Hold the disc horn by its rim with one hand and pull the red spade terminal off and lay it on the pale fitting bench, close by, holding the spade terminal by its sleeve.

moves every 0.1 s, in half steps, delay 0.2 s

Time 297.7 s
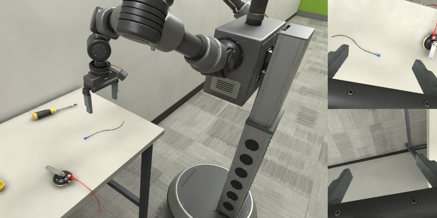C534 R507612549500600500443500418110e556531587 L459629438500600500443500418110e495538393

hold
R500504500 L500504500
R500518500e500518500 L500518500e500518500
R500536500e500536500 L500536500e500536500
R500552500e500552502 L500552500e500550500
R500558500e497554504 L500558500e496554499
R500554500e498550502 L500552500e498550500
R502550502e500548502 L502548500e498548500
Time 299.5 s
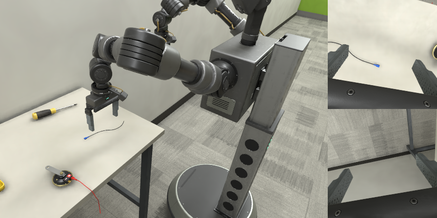C534 R508632549500600500443500418110e556551587 L459649438500600500443500418110e495558393

L486500486502530498500
L477498476505550497500
L470498469507564497500
R500500500 L465498464507570497500
L465500462507570497500
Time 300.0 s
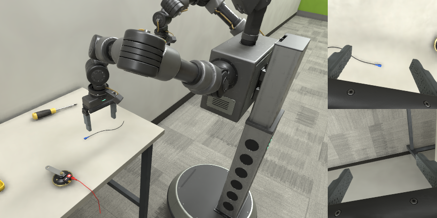C534 R507632549500600500443500418110e556551587 L456649436501600502429502429100e495559392

L465500464507572497500
L467500465507572497500
L465500464506572499500
L467500463506572499500
L465502462507572497500
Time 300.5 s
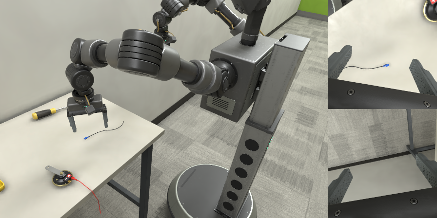C534 R507632549500600500443500418110e556551587 L448649427506600506402508481100e494559393

L467502461507572497500
L465504462507572497500
L467506461506572499500
L467508461507572497500
L469508461507572497500
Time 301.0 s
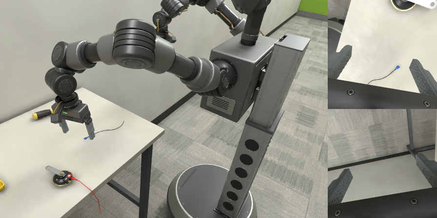C534 R507632549500600500443500418110e556551587 L440650418513599506408509539100e490556400

L467510461507572497500
L469514463507572497500
L469518461509572497500
L471520461508572499500
L475526462506572499500
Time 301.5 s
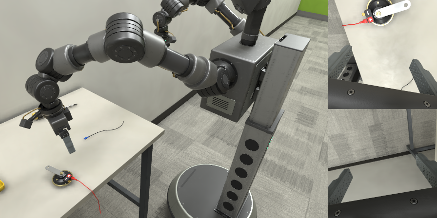C534 R507632549500600500443500418110e557551587 L432652408518598503446508584100e482557412

L479532466506570499500
L486536474507566497500
L493536481507558497500
L500530490504544499500
L503522494502534500500
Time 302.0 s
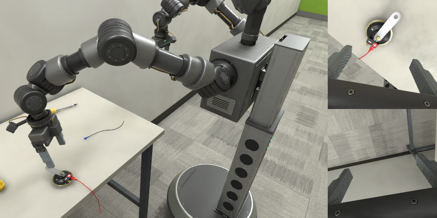C534 R507632549500600500443500418110e557551587 L427659400520598497502502600100e475563419

L502512498
L502504500500508500500
hold
L500500500
hold
